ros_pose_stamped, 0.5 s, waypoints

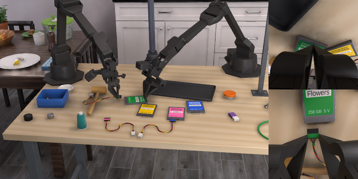R 345 -186 826, -1 16 -99, 100 5 -1, 23. L 354 -59 822, 26 -48 -84, 88 47 0, 0. Camera 1751 -107 1534, -90 0 -44, 2 100 -4
right_pose: {position: {x: 0.3448, y: -0.1864, z: 0.8264}, orientation: {x: -0.689, y: -0.720, z: -0.052, w: 0.060}}
right_gripper: {position: 0.0228}
left_pose: {position: {x: 0.3539, y: -0.0592, z: 0.8221}, orientation: {x: 0.493, y: 0.822, z: -0.147, w: 0.244}}
left_gripper: {position: 0.0000}

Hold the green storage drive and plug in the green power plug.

right_pose: {position: {x: 0.3479, y: -0.1839, z: 0.8164}, orientation: {x: -0.684, y: -0.726, z: -0.048, w: 0.057}}
right_gripper: {position: 0.0185}
left_pose: {position: {x: 0.3539, y: -0.0593, z: 0.8221}, orientation: {x: 0.493, y: 0.822, z: -0.147, w: 0.244}}
